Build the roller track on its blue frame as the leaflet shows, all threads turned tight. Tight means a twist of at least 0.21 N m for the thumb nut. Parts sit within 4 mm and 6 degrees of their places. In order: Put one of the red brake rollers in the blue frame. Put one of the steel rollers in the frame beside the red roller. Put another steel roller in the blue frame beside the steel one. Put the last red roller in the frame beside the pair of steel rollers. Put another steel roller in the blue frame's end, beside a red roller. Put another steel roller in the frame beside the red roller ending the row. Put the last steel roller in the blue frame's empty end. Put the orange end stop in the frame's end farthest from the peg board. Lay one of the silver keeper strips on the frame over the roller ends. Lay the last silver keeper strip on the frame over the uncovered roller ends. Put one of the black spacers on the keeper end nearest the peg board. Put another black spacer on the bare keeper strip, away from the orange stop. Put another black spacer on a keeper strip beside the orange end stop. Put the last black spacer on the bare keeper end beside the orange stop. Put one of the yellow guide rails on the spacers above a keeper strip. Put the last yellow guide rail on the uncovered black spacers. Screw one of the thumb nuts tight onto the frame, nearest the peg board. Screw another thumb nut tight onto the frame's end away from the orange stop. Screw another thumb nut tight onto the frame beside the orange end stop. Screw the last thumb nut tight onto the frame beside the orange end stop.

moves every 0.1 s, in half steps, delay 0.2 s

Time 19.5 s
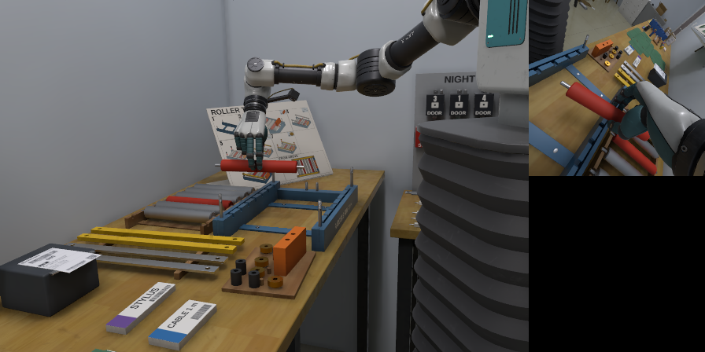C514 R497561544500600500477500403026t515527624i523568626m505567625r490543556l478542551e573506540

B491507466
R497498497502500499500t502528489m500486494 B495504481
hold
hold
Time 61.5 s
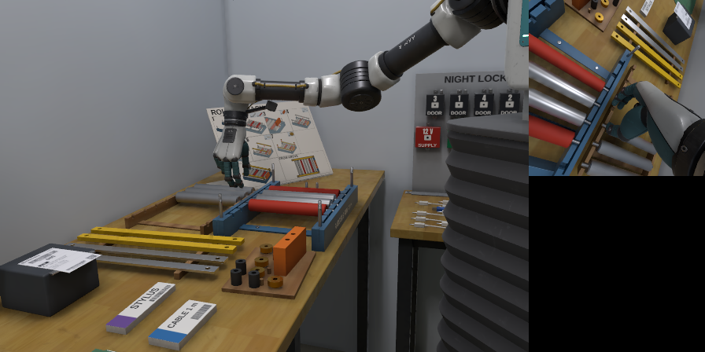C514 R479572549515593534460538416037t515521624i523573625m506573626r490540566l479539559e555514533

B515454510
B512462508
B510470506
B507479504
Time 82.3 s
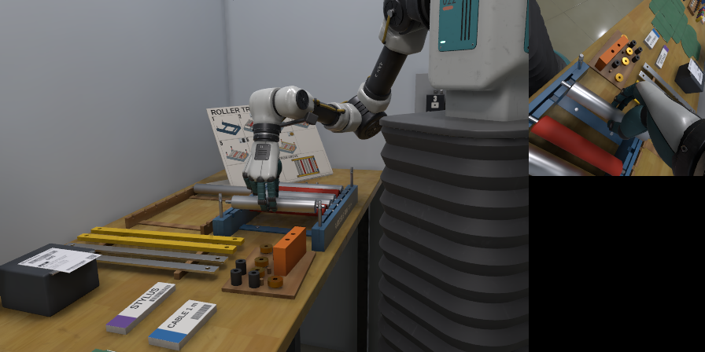C514 R501576503509596528472529409025t515527624i524568625m506568625r490543556l478542551e565535556

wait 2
B500500492
B499501477
B498501465
Rt503531488i497483495 B498501466
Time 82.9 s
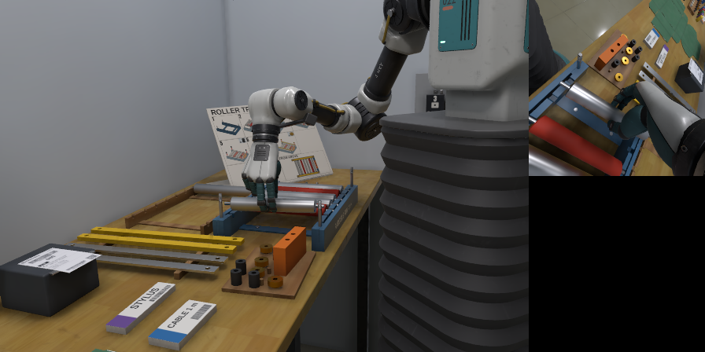C514 R501577504509596528471529409025t515527624i524567625m506568625r490543556l478542551e568536556

B499501480
hold
hold
hold
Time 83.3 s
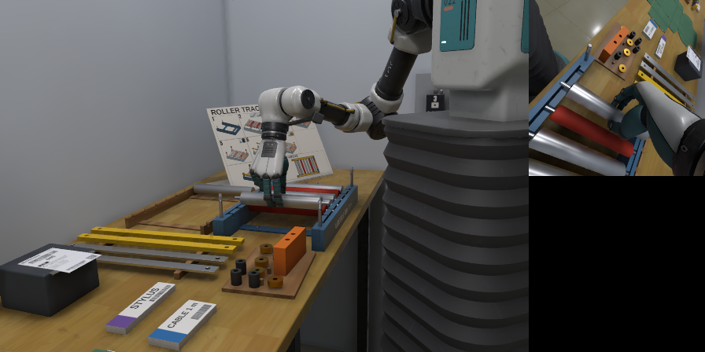C514 R505576511511596527464529411025t515527624i524568626m506568625r490543556l478542551e575535557

hold
hold
hold
R502516499
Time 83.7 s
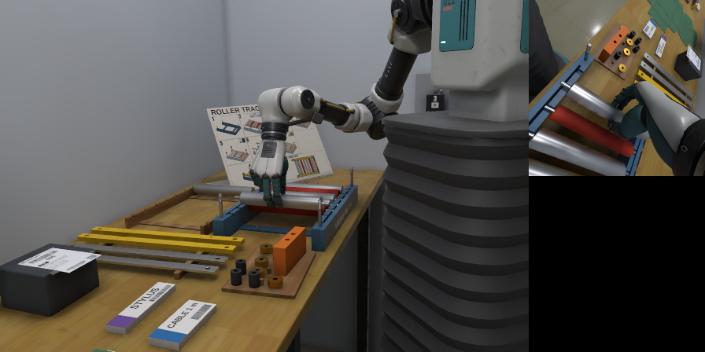C514 R505577511511596527464529411025t515527624i523568626m506568625r490543556l478542551e575535557

R500532500499500498500
R500528500
R499508498
hold
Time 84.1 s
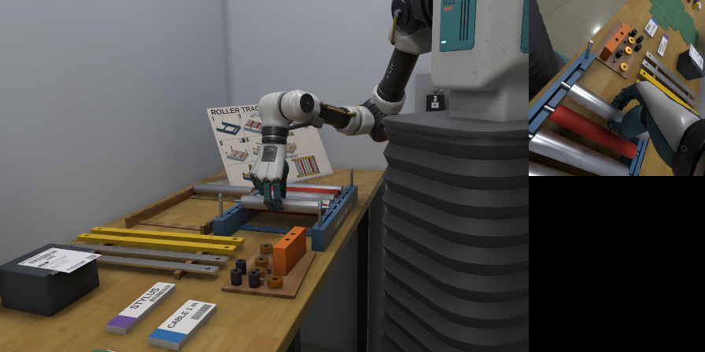C514 R505580511512596527464529411025t515527624i523568626m506568625r490543556l478542551e576537555

hold
R502504496
R502510496
R502514496
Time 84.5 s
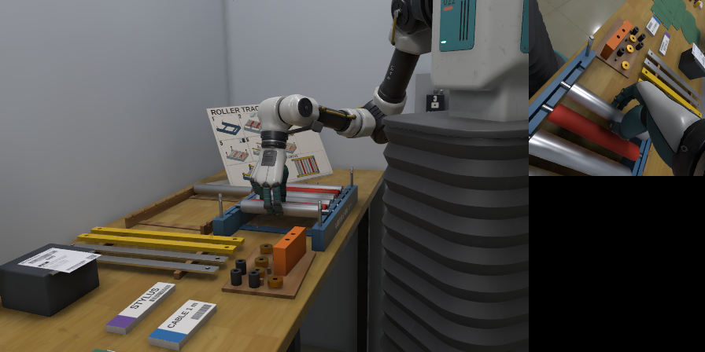C514 R505582511512596527464529411025t515527624i523568626m506568625r490543556l478542551e577538554

R500512497
R500506497
hold
Rt503530488m500485494
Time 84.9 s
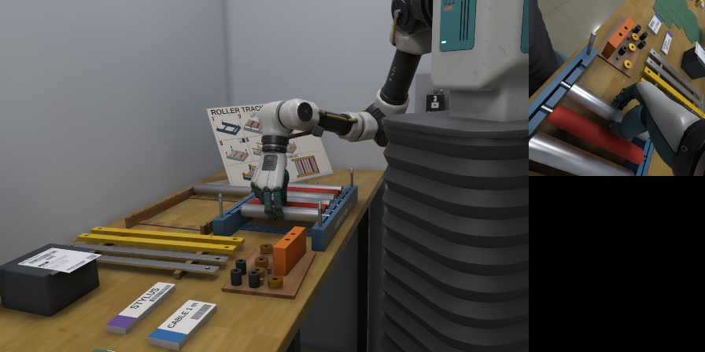C514 R505585511512596527464529411025t515527624i523568626m506568625r490543556l478542551e578540552

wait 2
R502500499t501516496i499491498m499492498
Rt500501500i500500501m499500500
Rt500498500i500502500m500502500
Rt500497500i500504500m500504500
R499500498t500494500i500506499m500506500r500499502l500499501
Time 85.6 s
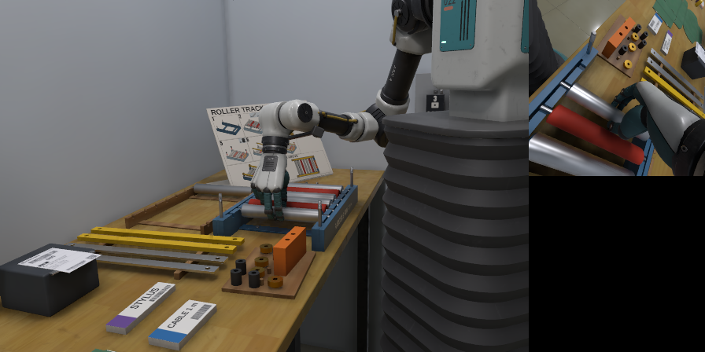C514 R505585511512596527464529411028t515525624i523568626m506569626r490543556l478542551e578540552

Rm500504500r500497503l500500503
Rt500497500i500501500m500501500r500498506l500499503
R500498497i500499500r500499504l501497504
R500486497t501500500l501498505
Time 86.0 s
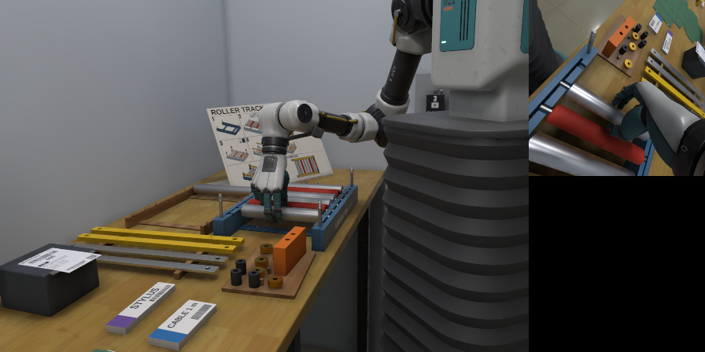C514 R505585511512596527464529411039t515520624i523574625m506574626r490540559l478541554e578540552

R500466497r500500502
R495442504503504500500r500500502
R488424513504514499500r500500502l500500502
R475428532507532496500t500501500r500500502
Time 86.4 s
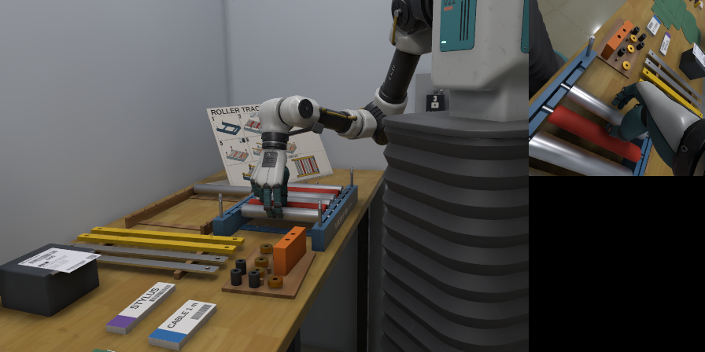C514 R505581511512596527464529411038t515520624i523573625m506573626r490540563l479539558e577539554

R457448557513556494500r500500502
R444472579519574494500r500500502
R439488589522584495500
R443496590520586496500
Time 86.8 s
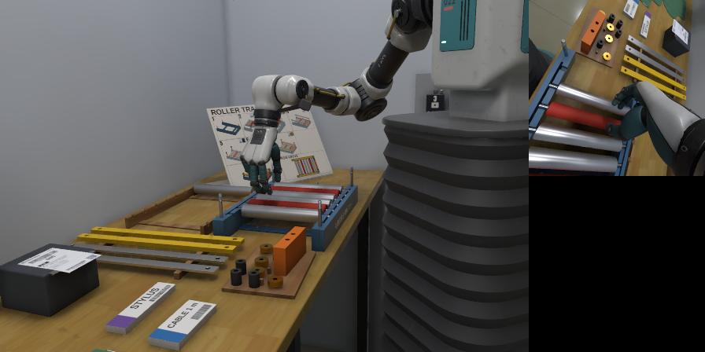C514 R498568523525593529437538432037t515521624i523573625m506573626r490540565l478539560e566521569

R448498594520588499500
R455498596520588502500
R459498597521588503500
R465498595521586506500
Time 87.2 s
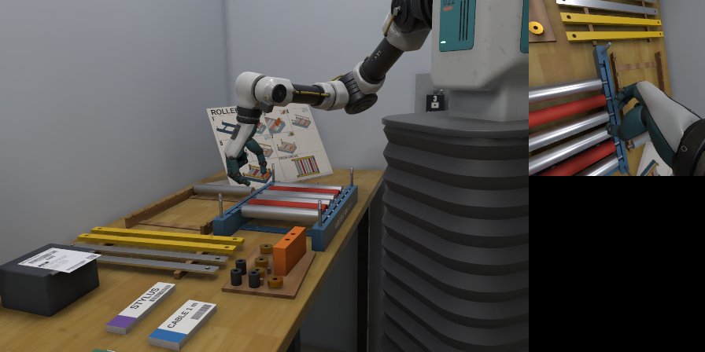C514 R488568542542589520412545486037t515521624i523573625m506573626r490540566l478539560e562519570

R471498596523586509500
R479498596525586511500
R486498595526584512500
R492498596526584515500
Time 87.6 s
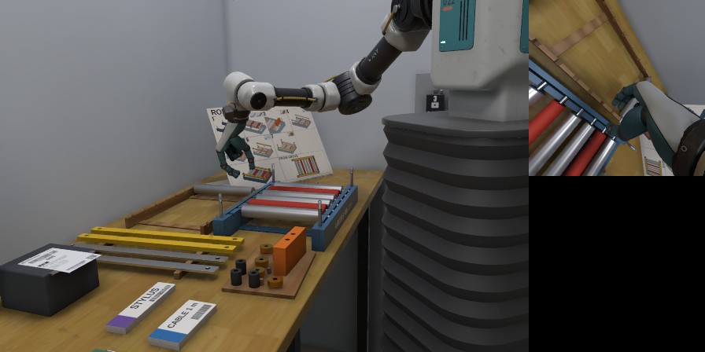C514 R481568561545589506420538546037t515521624i523573625m506573626r490540566l478539560e558520567

R496498595527584516500
R504498594531582518500
R509498592534580518500
R518498589535580520500
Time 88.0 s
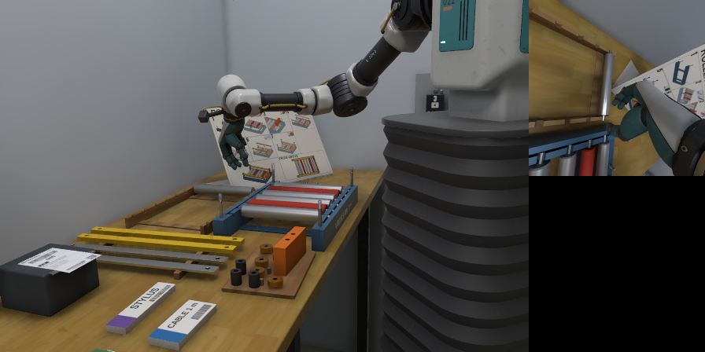C514 R480567578537593498451521585037t515521624i523573625m506573626r490540566l478539560e556521566

R524498587537578521500
R530500585541578523500
R534498581545576522500
R535498570544568521500
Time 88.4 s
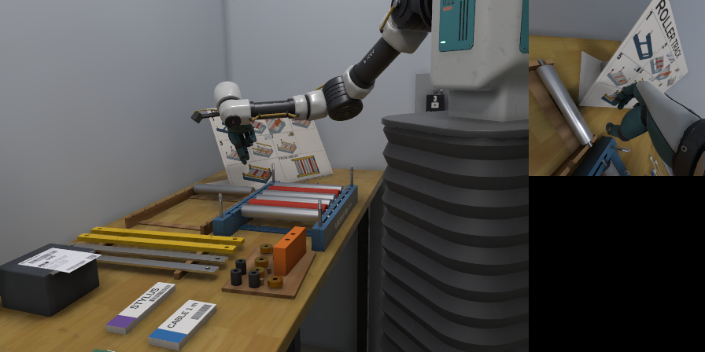C514 R482568597523597504504495600037t515521624i523573625m506573626r490540566l478539560e552522563

R532500554537554516500
R523498536526536512500
R513498515512518505500
hold
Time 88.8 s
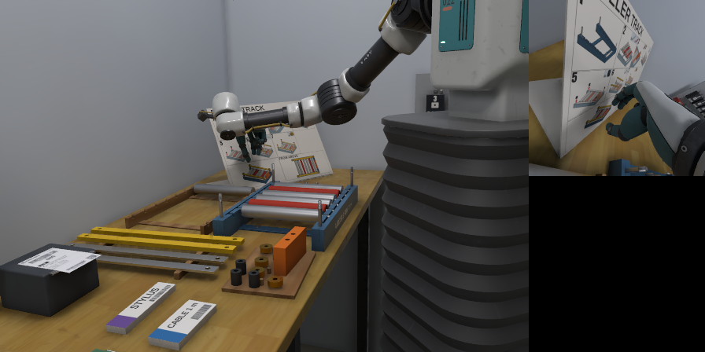C514 R489568613516596524550472582037t515521624i523573625m506573626r490540566l478539560e547525557

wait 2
R502496499
B500500501
B500500511
B500500529
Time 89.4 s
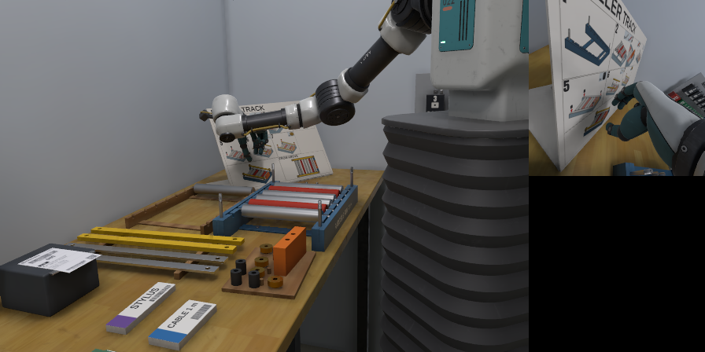C514 R489568613516596525551471581037t515521624i523573625m506573626r490540566l478539560e546525557

B500500546
B500500553
B500500548
B500499533
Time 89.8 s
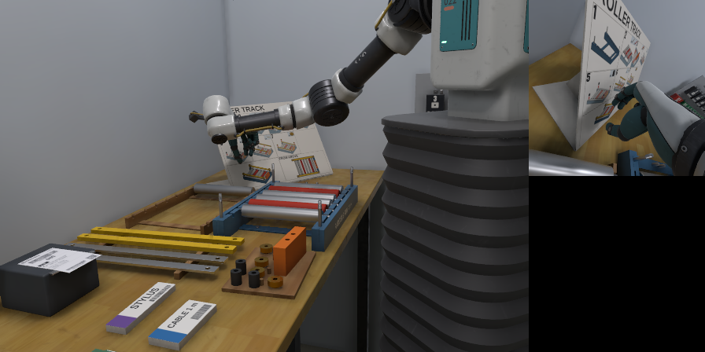C514 R479568605514596526545471584037t515521624i523573625m506573626r490540566l478539560e539525553

hold
hold
hold
hold
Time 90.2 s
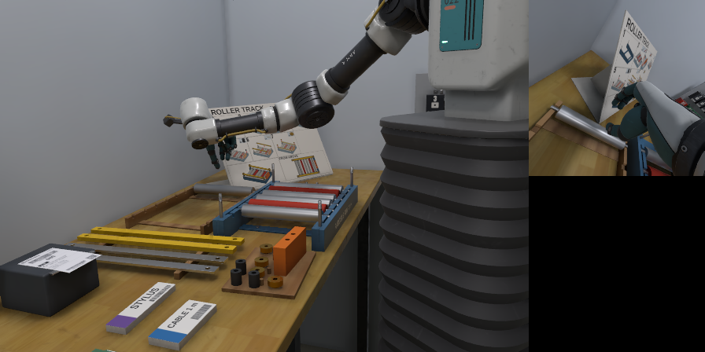C514 R464568592512596527537470588037t515521624i523573625m506573626r490540566l478539560e531525546

hold
hold
R503516497
R503540497
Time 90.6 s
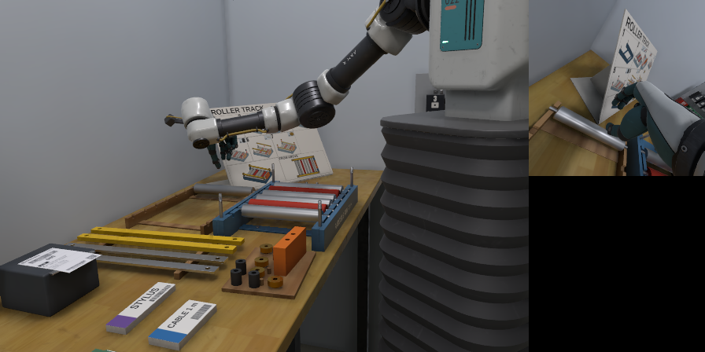C514 R465568592512596527537471588037t515521624i523573625m506573626r490540566l478539560e531525546

R503564495
R502572493
R503570495
R502558496
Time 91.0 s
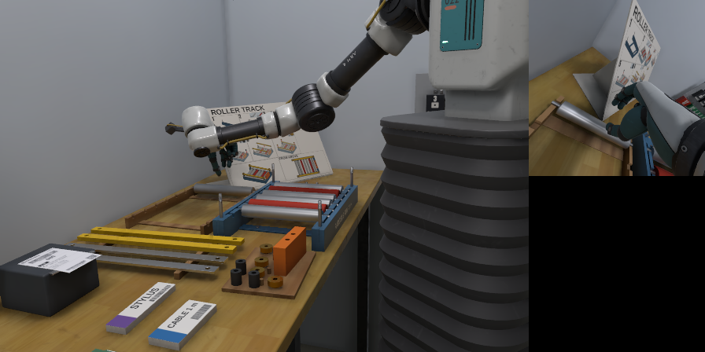C514 R465578592512596527537471588037t515521624i523573625m506573626r490540566l478539560e529528540

R503540497
R503524497
R503508497
hold
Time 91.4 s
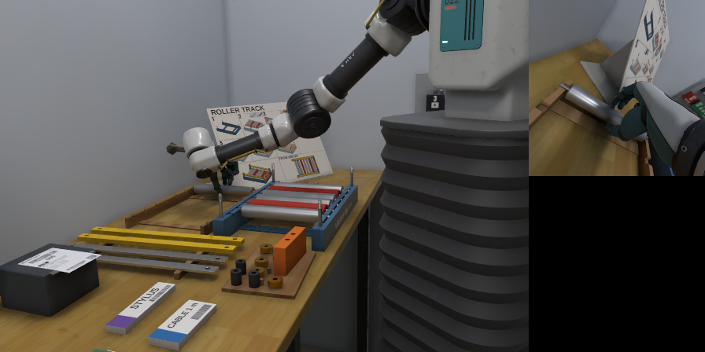C514 R465589592512596527537471588037t515521624i523573625m506573626r490540566l478539560e525529533

hold
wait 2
R504494502
R507492502
hold
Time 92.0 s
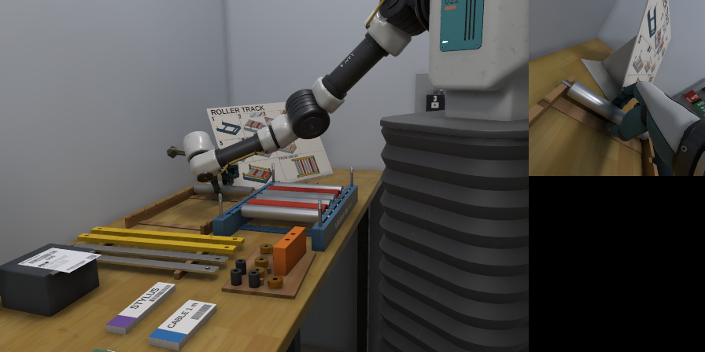C514 R465590591512596527537471588037t515521624i523573625m506573626r490540566l478539560e525529533

R504494499
hold
hold
Rt500508500i500492500m500491500
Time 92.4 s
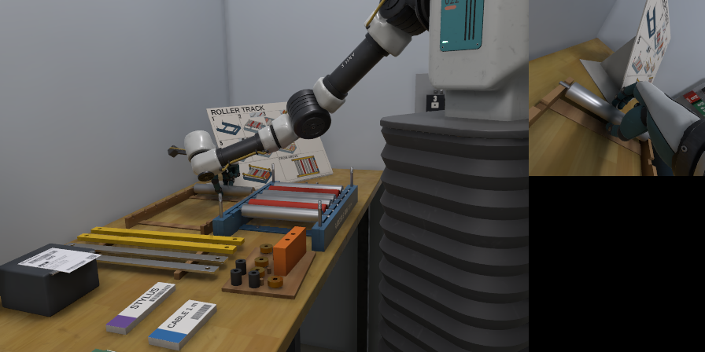C514 R465590592512596527537471588037t515521624i523573625m506573626r490540566l478539560e526529534

Rt500506499i500497499m500497499
Rt501519496i499490498m500491497r500500498l501501498
Rt503531489i498486496m500486494r500500497
Rt504537484i498482494m500482492l501500497
Rm499483493r500500497l501500497
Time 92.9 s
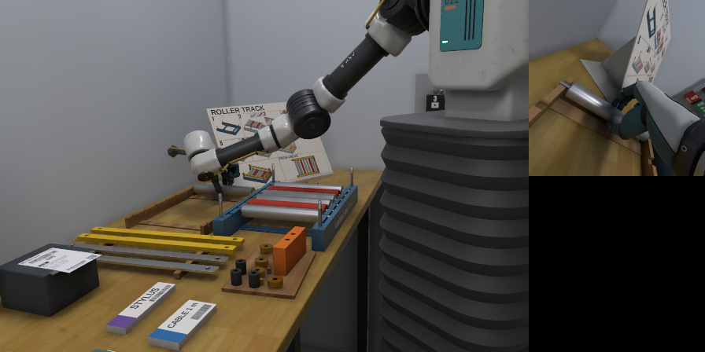C514 R465590592512596527537471588028t515525624i523568625m506569625r490540566l479539559e526529534

R504486499t504537483i498480493m499481492r500500497
R503468500r500500497l500500498
R503446500i498480494r500500497l500500498
R503424497l500500498
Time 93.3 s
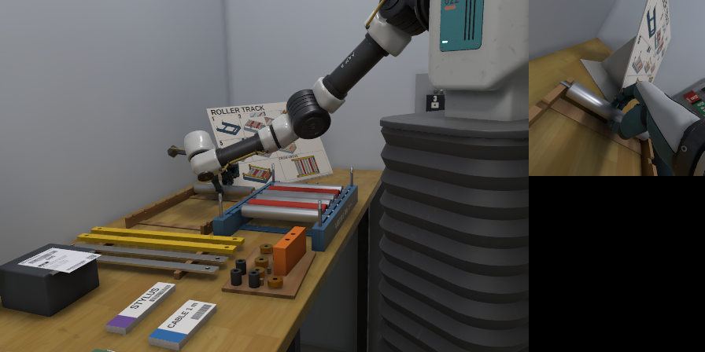C514 R465589592512596527537471588025t515527624i523568625m506568625r490540562l479540556e526530534

R501414489t504537484r500501497l500501498
R492418465500496500500
R480438439500492500500t504535485i497481494l500501498
R469464414500488500500
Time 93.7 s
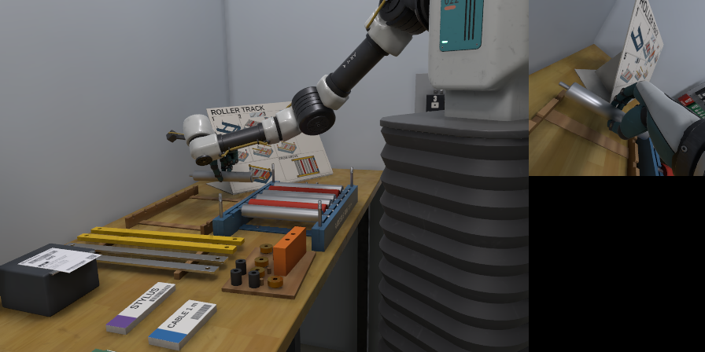C514 R465575591511596527537471588025t515527624i524568625m507568625r490541558l479540553e531527543

R463486398500486500500m498482493r499501499l500501499
R459496390500484500500
R460498395500484500500
R469496414500488500500t504534486i498482494r500501499
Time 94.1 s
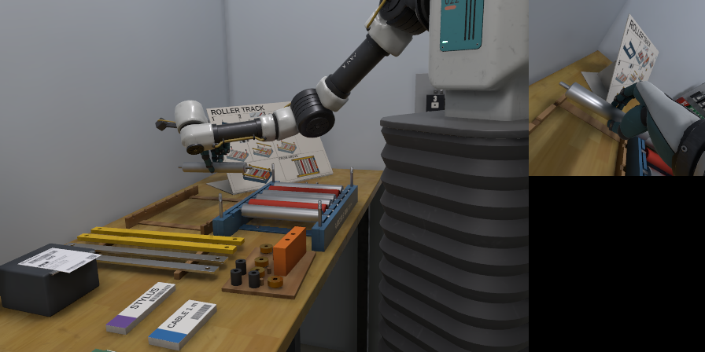C514 R458569573509596528529471591025t516527624i523568625m506568625r490542557l478541551e527531532

R478496437498492501500
R490496467
Rm500483493
R503496500500498500500
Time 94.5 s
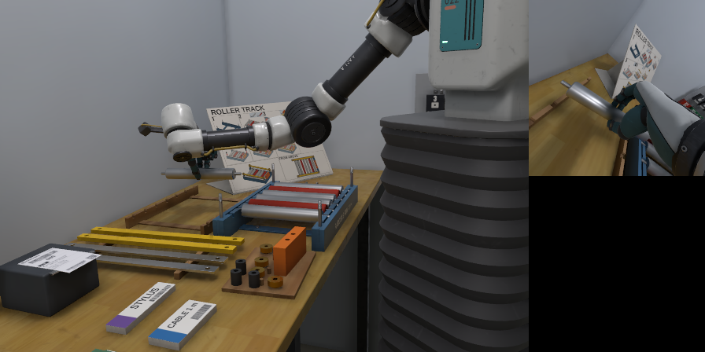C514 R452569557507596528522471593025t516527624i523568625m506568625r490542556l478542551e524533521

hold
hold
hold
B500504499
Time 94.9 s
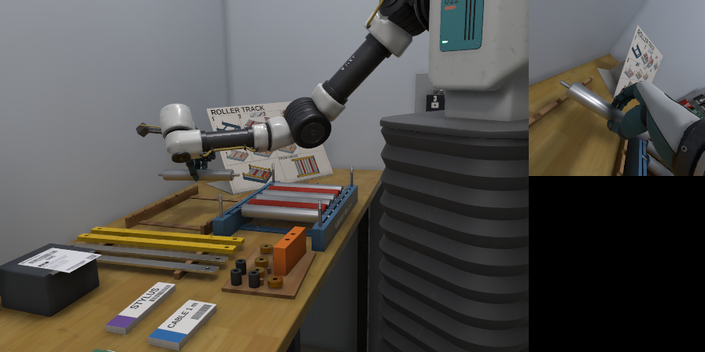C514 R451569557506596528521471593025t516527624i523568625m507568625r490543556l478542551e524533521

B500512497
B501523494
R506490492501500502500 B501534491
B501545488
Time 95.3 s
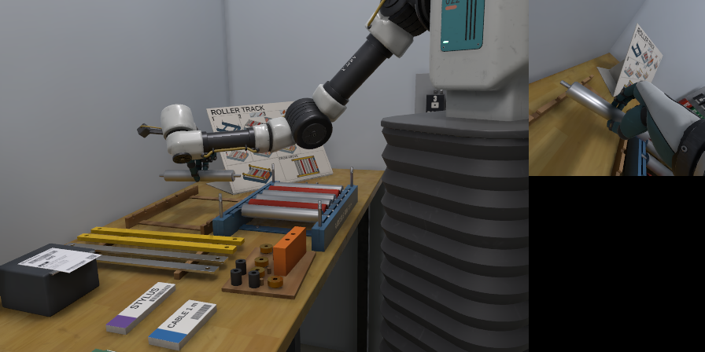C514 R454570555507596528522471593025t516527624i523568625m507568625r490543556l478542551e527533518

Rt503533486 B501553486
B502560484
R503496500 B503564483
B503567482
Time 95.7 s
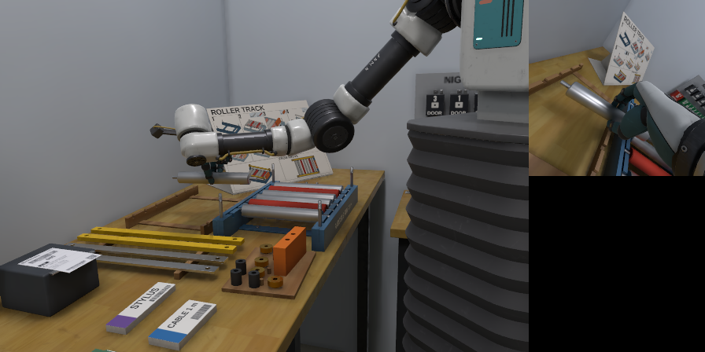C514 R468569540507596528525471592025t516527624i523568625m507568625r490543556l478542551e538534501

B503569481
B502570481
B502567482
B502562483
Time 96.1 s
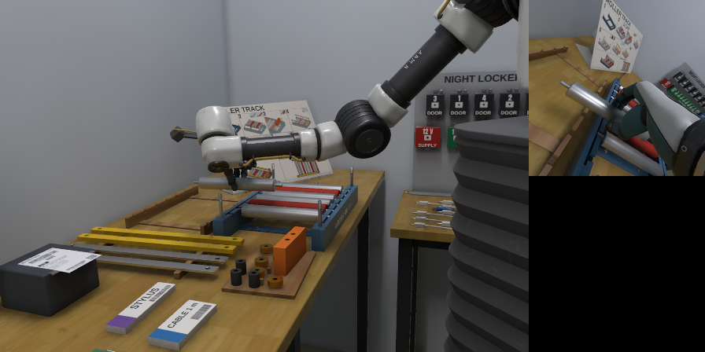C514 R482569524509596528530471591025t516527624i523568625m507568625r490543556l478542551e549533485

B502557484
B502549487
B501540490
B501530492
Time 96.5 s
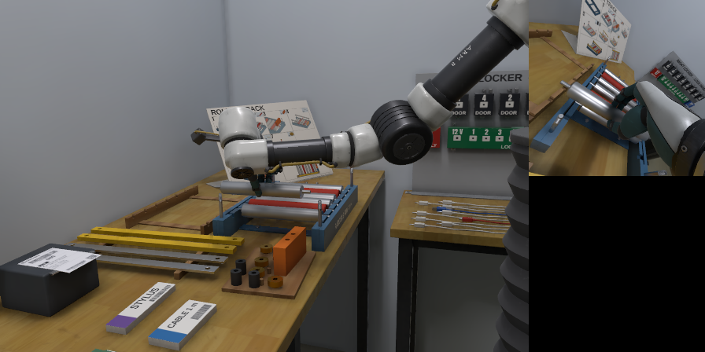C514 R496569506510596527534471589025t516527624i523568625m507568625r490543556l478542551e561533463

B500519494
hold
hold
hold
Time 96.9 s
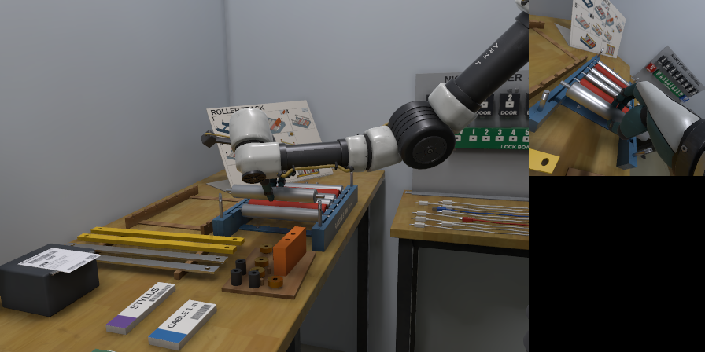C514 R502569498511596527536471589025t516527624i523568625m507568625r490543556l478542551e567533452

hold
hold
hold
hold
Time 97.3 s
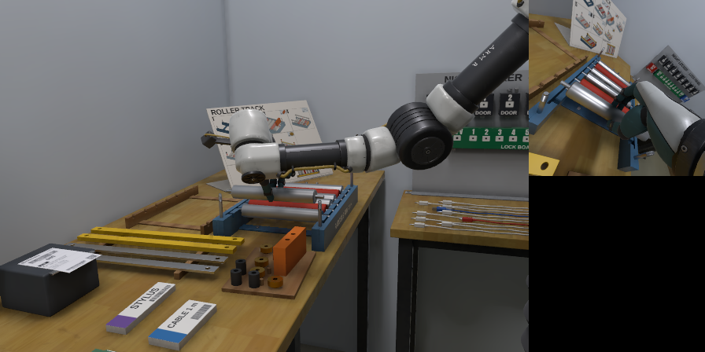C514 R501569500511596527536471589025t516527624i523568625m507568625r490543556l478542551e567533452

hold
hold
hold
hold
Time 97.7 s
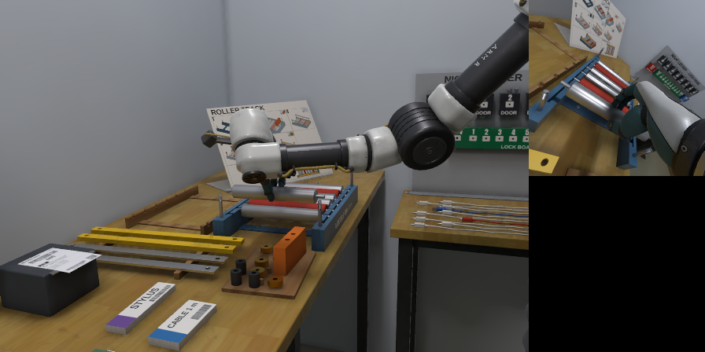C514 R502569499511596527536471589025t516527624i523568625m507568625r490543556l478542551e567533452

R502508499
R501524502
R503540503500498500500
R501546504
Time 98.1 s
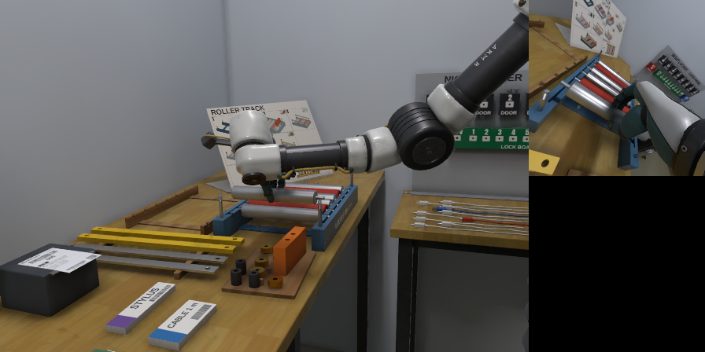C514 R502572499511596527536471589025t516527624i523568625m507568625r490543556l478542551e567534451

R501542502
R502528499
hold
R503500497
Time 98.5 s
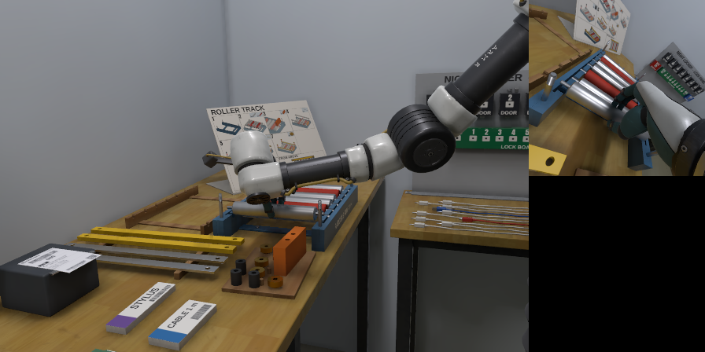C514 R501580500511596527535471589025t516527624i523568625m507568625r490543556l478542551e567534449

hold
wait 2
R503500500
R503506500501500502500
R502512499
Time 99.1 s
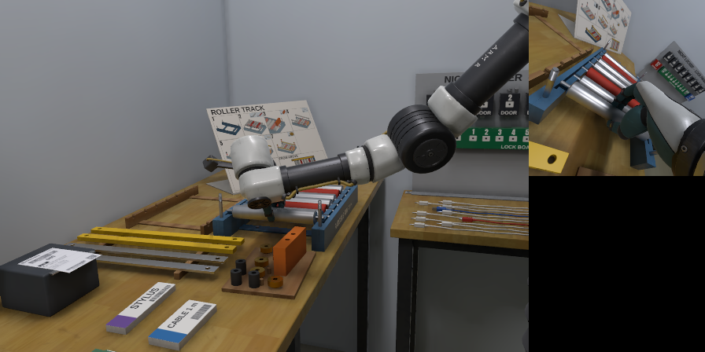C514 R501582500511596527535471589025t516527624i523568625m507568625r490543556l478542551e567534449

R502510499
R503504497
hold
hold
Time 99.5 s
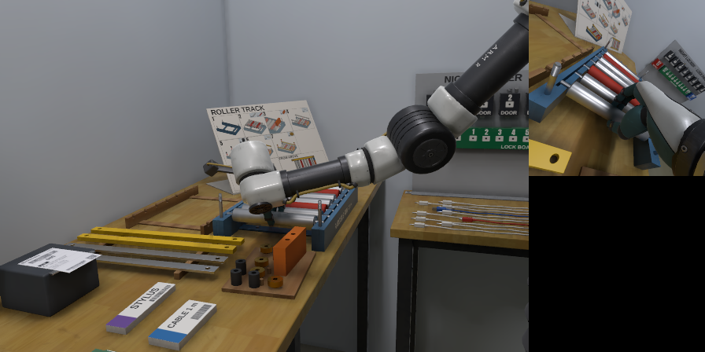C514 R501585500510596528535471589025t516527624i523568625m507568625r490543556l478542551e566534448

hold
hold
R502496499
R502498499t502533486i499482494m499484494
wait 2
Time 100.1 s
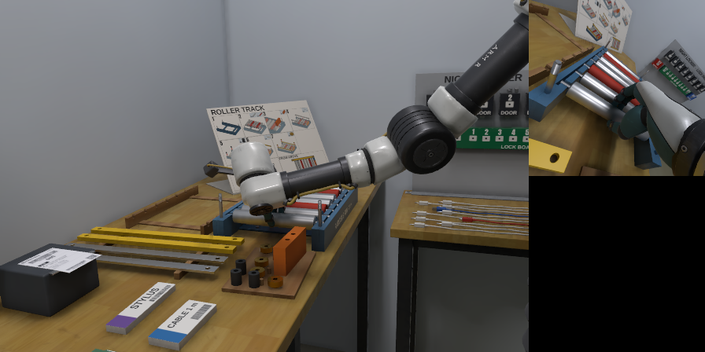C514 R501585500510596528535471589025t516527624i523568625m507568625r490543556l478542551e566534448

Rt501518495i498491498m499491497
Rt499500500i499500500m500499500
Rt500498500i499502500m500502500
Rt500496500i500504500m500504500
Rt500494500i500506500m500506500r500499502l500499501
Rr500497503l500498504
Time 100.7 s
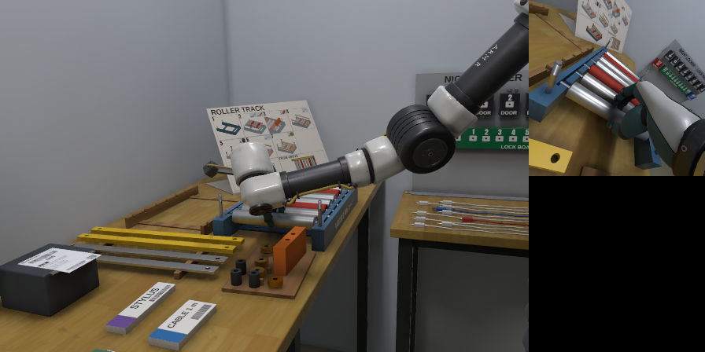C514 R501585500510596528535471589030t515525624i524570625m506570625r490543556l478542551e566534447

Rt500497500i500501500m500501500r500498506l500499503
Rt499500500r500499504l501499505
R503486500t500501500i500498500m500499500r500500503
R503466497500498500500r500500502l501499504
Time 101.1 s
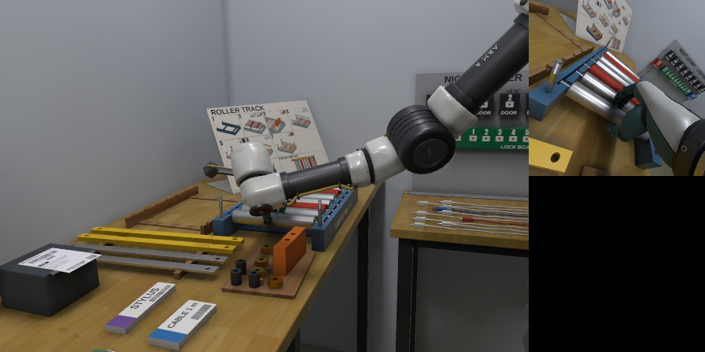C514 R501585500510596527535471589039t515520624i524575626m506574625r490540560l478540554e566534447

R505452490498490501500r500500502l500500502
R508446475496474501500r500500502l500500502
R510452463493460501500r500500502
R514468449490444501500r500500502
